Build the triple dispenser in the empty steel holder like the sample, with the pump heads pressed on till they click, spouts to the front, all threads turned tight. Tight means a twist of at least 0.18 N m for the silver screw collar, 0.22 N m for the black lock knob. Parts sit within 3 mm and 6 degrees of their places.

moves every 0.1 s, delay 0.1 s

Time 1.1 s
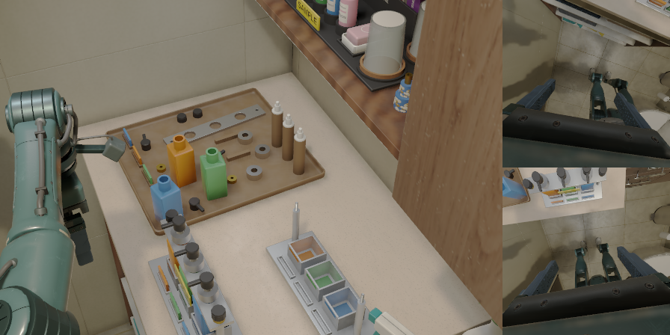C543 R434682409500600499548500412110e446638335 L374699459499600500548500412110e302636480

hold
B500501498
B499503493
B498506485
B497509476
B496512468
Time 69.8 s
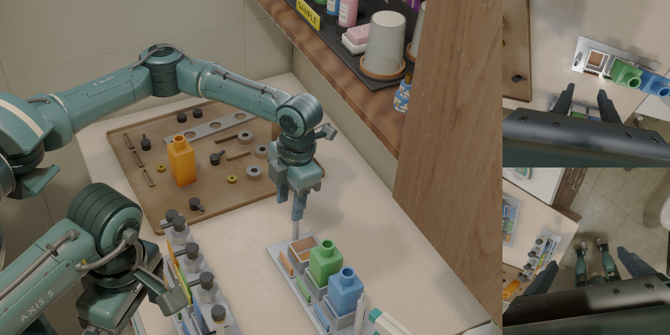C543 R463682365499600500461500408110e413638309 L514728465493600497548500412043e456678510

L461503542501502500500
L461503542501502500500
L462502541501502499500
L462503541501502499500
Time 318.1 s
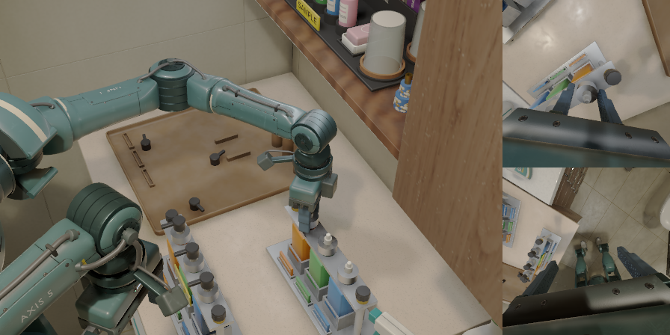C543 R463682364499600500461500408110e413638309 L526735462499600500538500593043e463683502

L500500501500477500500
L500500500500462500500e499498501
L500500500500452500500
L500500500500448500500
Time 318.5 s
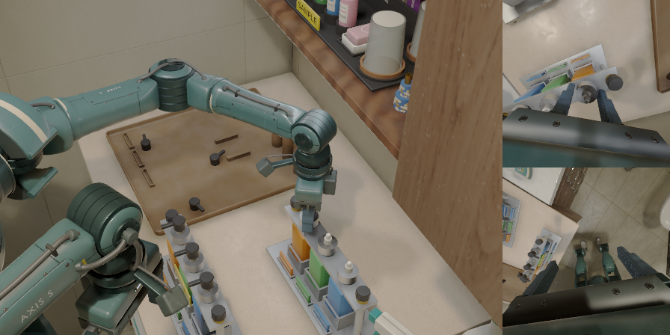C543 R463682365499600500461500408110e413638309 L526735462499600500509500600043e463683502

L500500500500446500500
L500500500500445500500
L499500500500445500500e501497500
L499500500500445500500
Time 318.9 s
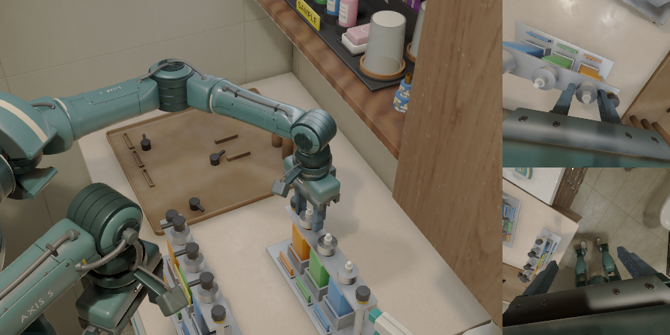C543 R463682365499600500461500408110e413638309 L526735462500600500438500578043e463683502

L500500500500445500500
L500500500500445500500
L500500500500445500500
L500500500500445500500
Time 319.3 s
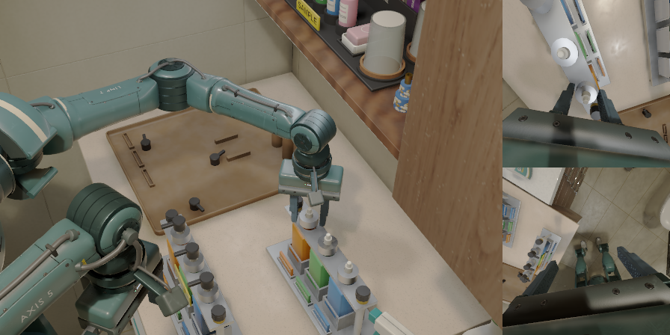C543 R463682365499600500461500408110e413638309 L526735462500600500401500511043e463683503

L500500500500446500500
L500500500500445500500e500499500
L500500500500445500500
L500500500499445500500
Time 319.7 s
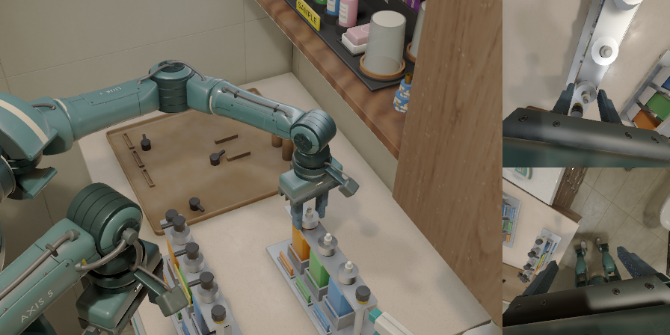C543 R463682365499600500461500408110e413638309 L526735462500600500422500438043e463683502

L500500500499445500500
L500500500500446500500
L500501500500445500500e499499501
L500500500500453500500
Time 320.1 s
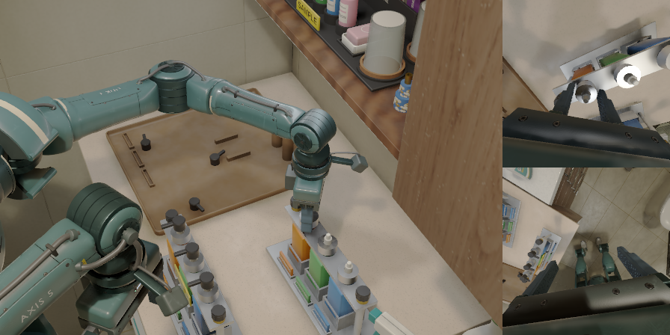C543 R463682365499600500461500408110e413638309 L526735462499600500488500401043e463684502

L500499500500468500500
L500500500500483500500
L500501500500493500500
hold
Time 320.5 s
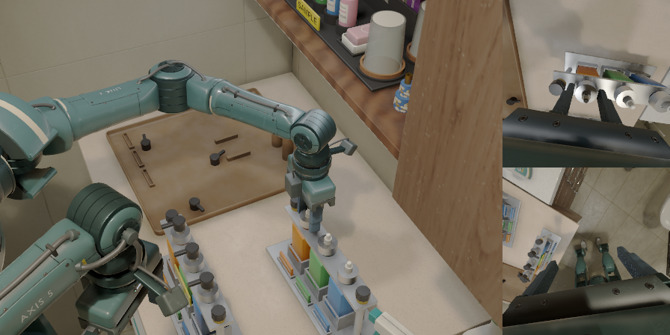C543 R463682365499600500461500408110e413638309 L526735462500600500537500407043e463684502

hold
L500500500500500500485
hold
hold
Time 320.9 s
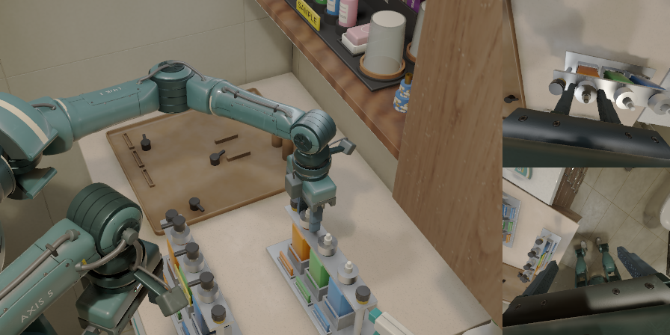C543 R463682365499600500461500408110e413638309 L526735462500600500539500408037e463684502

hold
L500500500500509500500
L500500500500523500500
L500500500500538500500
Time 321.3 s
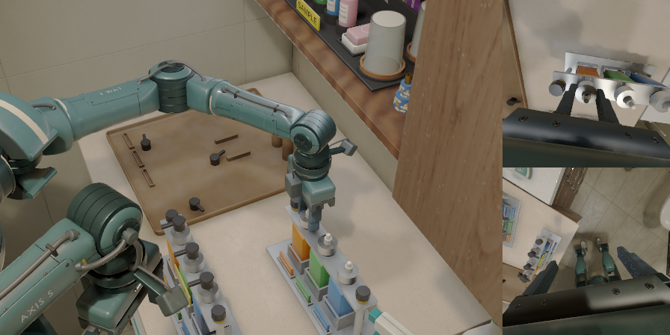C543 R463682365499600500461500408110e413638309 L526735462500600500531500405036e463684502

L500500500500548500500
L500500500500554500500
L500500500500555500500e501496500
L500500500500556500500
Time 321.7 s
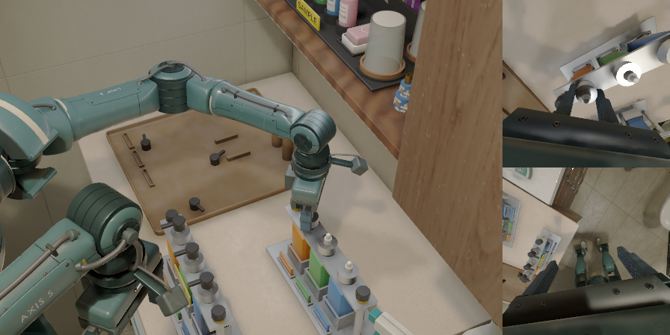C543 R463682365499600500461500408110e413638309 L526735463499600500463500407036e462684502

L500500500500555500500
L500500499500556500500
L500500499500556500500
L500500499500556500500
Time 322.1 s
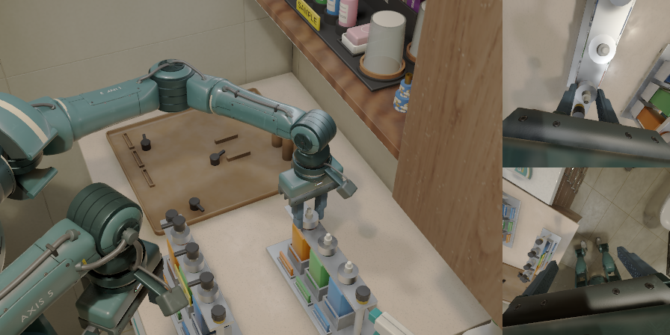C543 R463682365499600500461500408110e413638309 L526735463499600500408499461036e463683503

L500500499500555500500
L500500499500555500500e499497501
L500500499500556500500
L499500499500556500500
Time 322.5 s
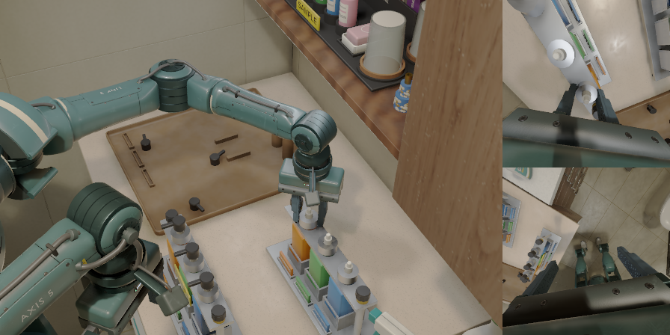C543 R463682365499600500461500408110e413638309 L526735463499600500408499538036e463683502

L499499499500556500500
L499499499500556500500
L499499499499555500500
L499499499499547500500e500496501
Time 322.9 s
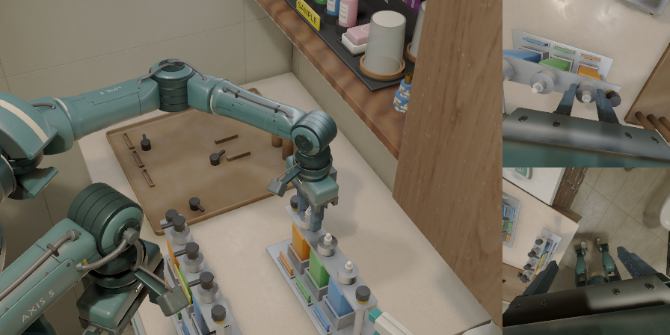C543 R463682365499600500461500408110e413638309 L526735463499600500463499593036e463683502

L499499500500533500500
L500500500500520500500
hold
L500500500500503500490
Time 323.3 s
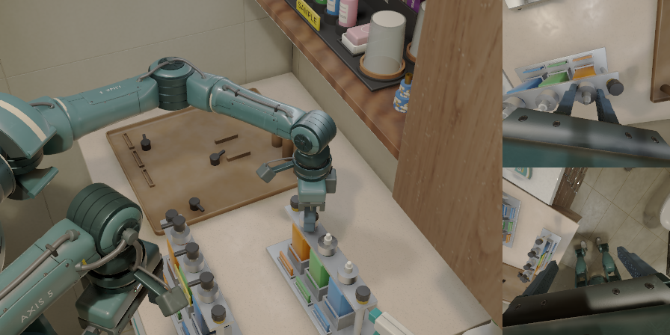C543 R463682364499600500461500408110e413638309 L526735463499600500503500600035e463682503

hold
hold
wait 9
L500501500500506500500
L500501500500510500500
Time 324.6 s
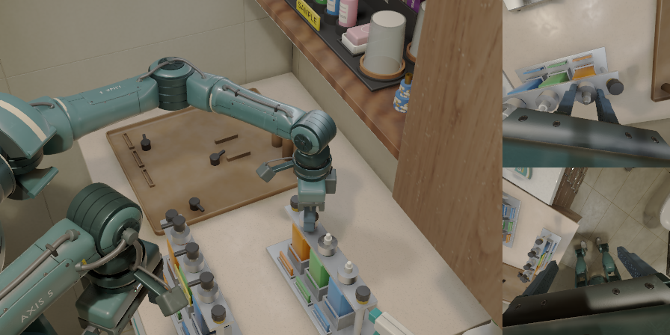C543 R463682365499600500461500408110e413638309 L526735463499600500504500600035e463682503

L500501500500512500500
L500500500500510500500
L500500500500507500500
hold
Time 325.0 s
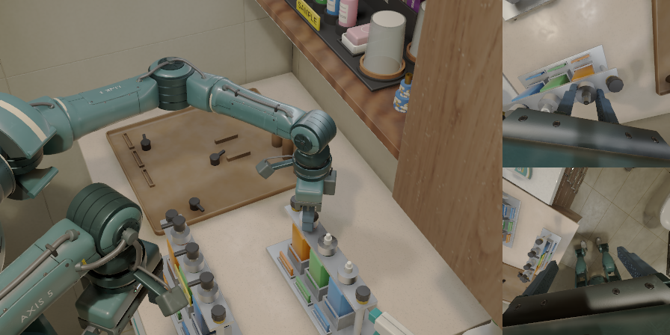C543 R463682365499600500461500408110e413638309 L526735463499600500515500599035e463682503

hold
L500500500500503500510
L500500500500503500508
hold
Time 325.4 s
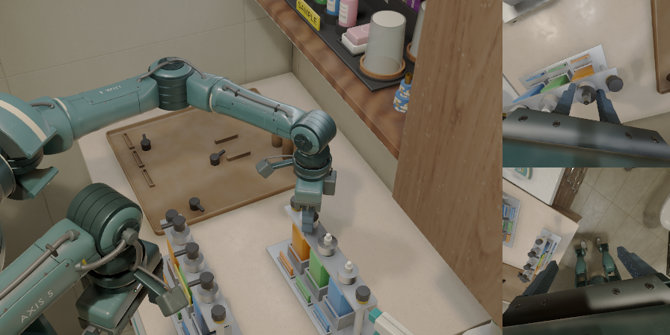C543 R463682365499600500461500408110e413638309 L526735463499600500517500599043e463682503

hold
L500498500
L499488501
L495479505501501503500
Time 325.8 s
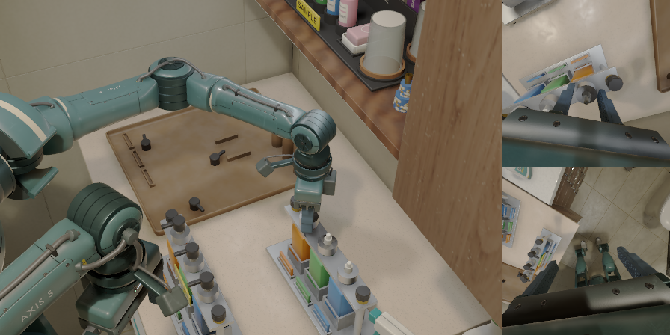C543 R463682365499600500461500408110e413638309 L526735463499600500518500598043e463682503

L482481519502503511500
L471491533503504517496
L466502543503499515500
L468510544502491510500
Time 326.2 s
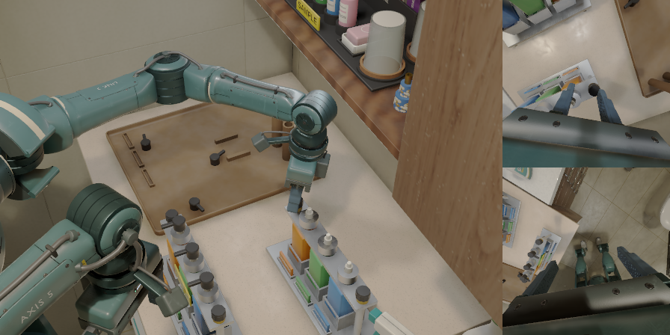C543 R463682364499600500461500408110e413638309 L518729472484599503522500598039e461680505

L470515544501485505500
L472517543500481502500
L473517542500479500500
L474517542500479500500
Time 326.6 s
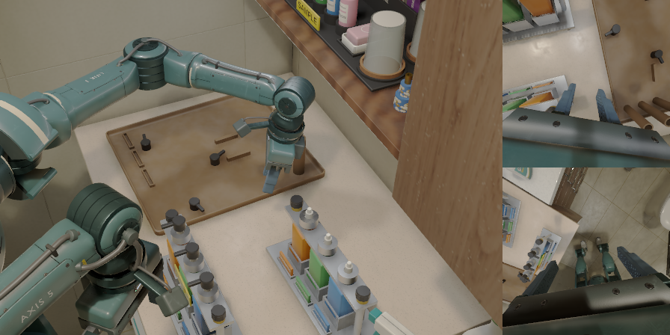C543 R463682365499600500461500408110e413638309 L505735490477597500499500600039e450680516

L474518543500479500500
L474518543500478500500
L474517543500478500500
L474517543500478499500
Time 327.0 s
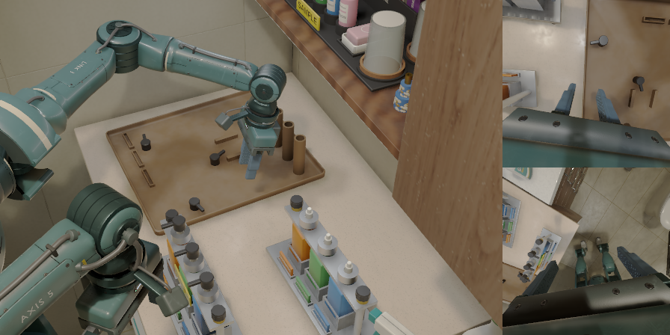C543 R463682365499600500461500408110e413638309 L494742508478597493469500595039e435675525

L474518543501479499500
L474518543501479500500e475492508
L475517541500480500500
L477516539500480499500
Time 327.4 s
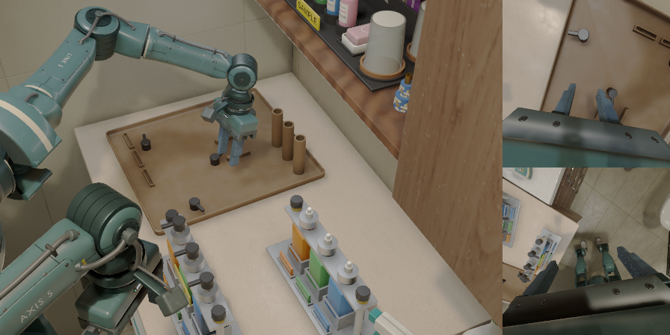C543 R463682365499600500461500408110e413638309 L483749525482598487441500581039e424670529

L480513533501484500500
L485510525501488500500
L492506514500493500500
L496503508
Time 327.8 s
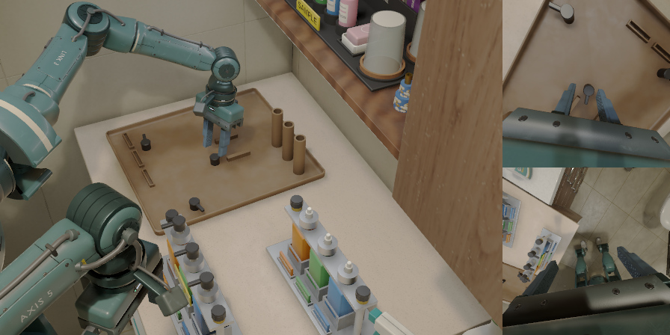C543 R463682365499600500461500408110e413638309 L477754537485598484426500568039e418669530

L499501502500499500500
hold
hold
hold
L500509500
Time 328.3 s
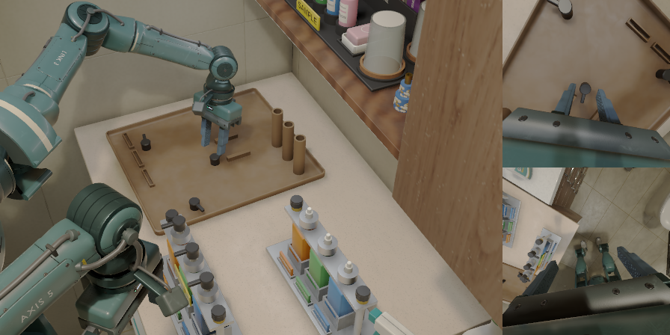C543 R463682364499600500461500408110e413638309 L475755539486598484424500565039e418668530

L499518500
L500522500
L500520500
L500514500
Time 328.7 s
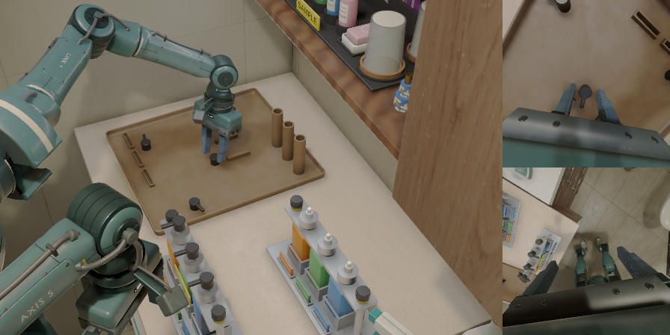C543 R463682365499600500461500408110e413638309 L475762539486598484424500565039e420670530

L500508500
L500503500
hold
hold
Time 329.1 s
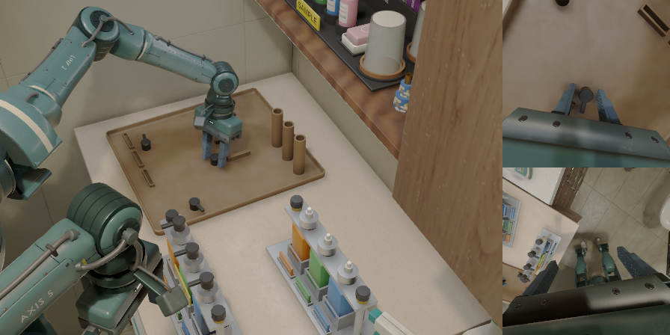C543 R463682365499600500461500408110e413638309 L475765539486598484424500565039e422671529

L500500500500500500476
hold
hold
hold
hold
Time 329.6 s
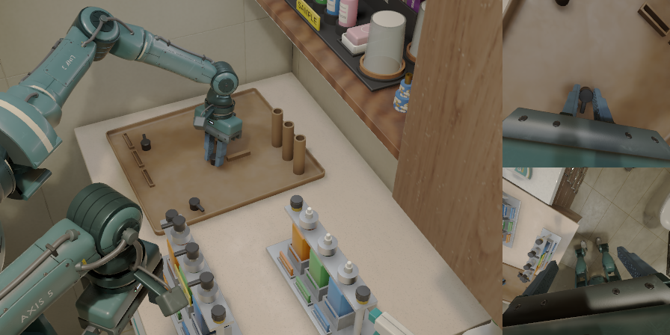C543 R463682365499600500461500408110e413638309 L475765539486598484424500565023e422671529

hold
L500500500500500500491
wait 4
L501487498500499500500
L503473493500496500500
L510466480500486500500
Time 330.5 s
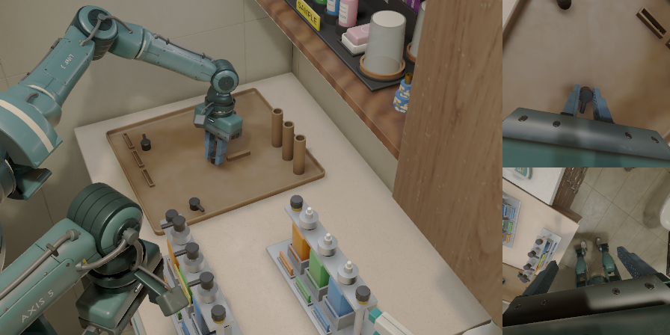C543 R463682365499600500461500408110e413638309 L476762538486598484423500564023e422670530

L518467466500477500500
L523470458500472500500
L524471456500470500500
L524471455499468500500
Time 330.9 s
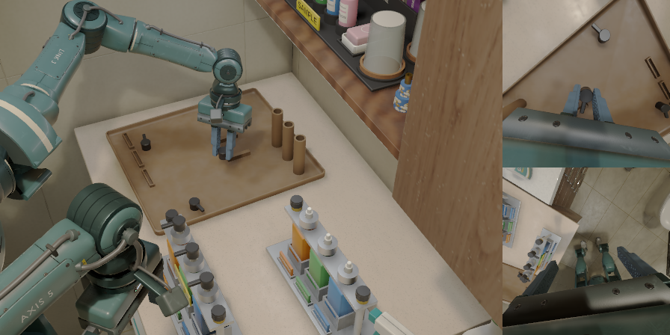C543 R463682364499600500461500408110e413638309 L483748524492598481407500536023e418667530

L524471455499468500500
L524472455499468500500
L525472455500468501500
L525472455499468501500
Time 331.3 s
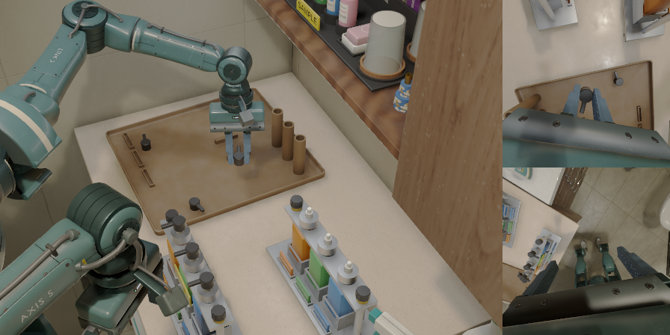C543 R463682365499600500461500408110e413638309 L493736506501598479400500492023e419667530

L524473456499469500500
L526476455500467500500
L528480454500466500500
L529486454499466500500
